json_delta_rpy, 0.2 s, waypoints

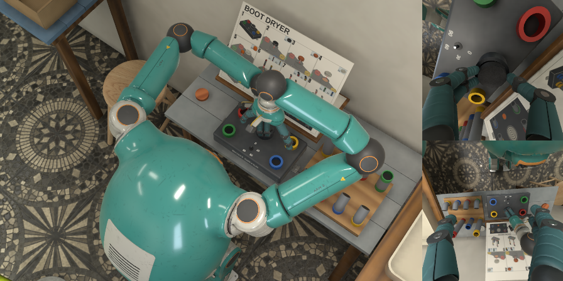R 277 -125 409, 0 0 -100, 0 100 0, 126, tips 0 -75 146, 12 74 147, -12 74 147. L 428 -22 105, 1 -9 -100, 86 51 -4, 46, tips 0 33 145, 12 -31 145, -12 -31 146. Base. Camera -292 -485 1701, 31 32 -89, 63 -77 -6

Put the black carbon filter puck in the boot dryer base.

{"right": {"position": {"x": -0.1, "y": -0.1, "z": 0.2}}, "left": {"position": {"x": -0.3, "y": -0.2, "z": -0.7}, "rotation": {"roll": 0.1, "pitch": -0.2, "yaw": 0.0}, "grip": 0.45, "thumb": {"thumb_x": 0.0, "thumb_y": 4.7, "thumb_z": 0.0}, "index": {"index_x": 0.0, "index_y": -7.9, "index_z": 1.0}, "middle": {"middle_x": 0.0, "middle_y": -3.7, "middle_z": 0.0}}, "base": {"forward": -0.2, "left": -0.2, "turn_left": 0.0}}
